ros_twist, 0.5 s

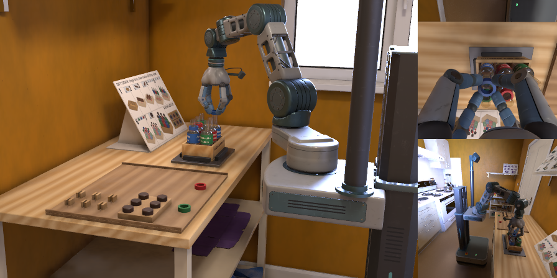R 465 -415 975, 1 0 -100, 69 72 0, 30, tips 0 -25 157, 24 0 157, 0 24 157, -25 0 157. Base. Camera -69 1365 1331, 29 -93 -25, -95 -30 1

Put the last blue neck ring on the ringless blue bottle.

twist: {linear: {x: 0.000, y: -0.001, z: -0.026}, angular: {x: 0.00, y: 0.00, z: 0.00}}
gripper: {position: 0.015}
thumb: {thumb_x: 0.000, thumb_y: 0.000, thumb_z: 0.000}
index: {index_x: 0.000, index_y: 0.000, index_z: 0.000}
middle: {middle_x: 0.000, middle_y: 0.000, middle_z: 0.000}
ring: {ring_x: 0.000, ring_y: 0.000, ring_z: 0.000}
cmd_vel: {linear: {x: 0.000, y: 0.000}, angular: {z: 0.000}}
